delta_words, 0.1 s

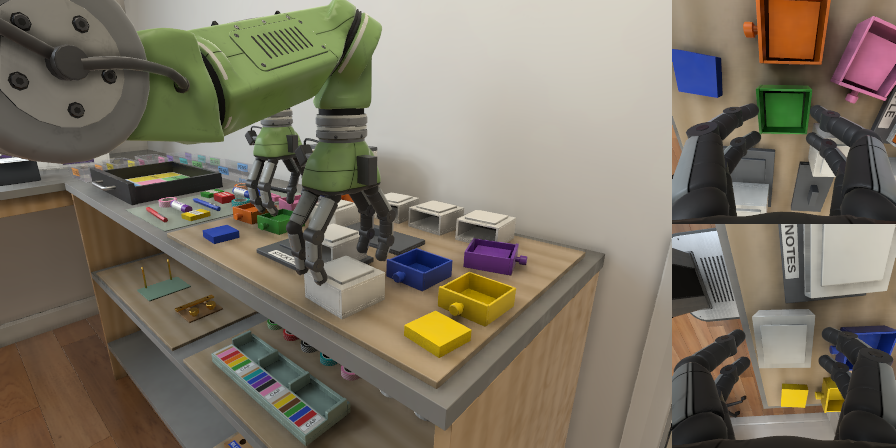R 5 207 486, -1 100 0, 77 1 64, 85, tips 18 -51 147, 18 51 147, -18 51 147, -18 -51 147. L -111 213 781, 0 100 0, 67 0 74, 57, tips 18 37 147, 18 -36 147, -18 -36 147, -18 36 147. Base. Camera 275, -1 32 95, 100 2 0

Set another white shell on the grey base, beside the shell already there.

R right 1 down 12 tipaway 0 close 10t500505500i500495500m500495500r500505500 L left 2 up 14 away 4 ccw 3 open 1t500501500i500499500m500498500r500502500 B500500500
